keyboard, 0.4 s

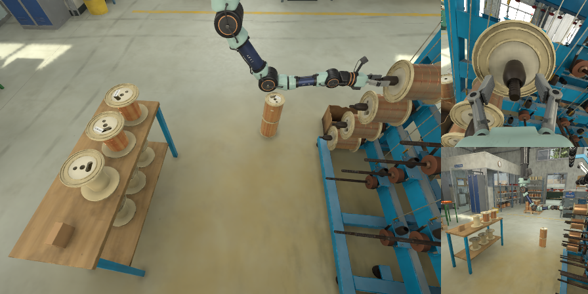R 745 716 850, 99 -1 -13, -13 -32 -94, 74. Base. Camera 1020, -4 82 56, 100 5 0

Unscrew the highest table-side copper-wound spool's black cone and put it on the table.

> d28 f1 s3 x15
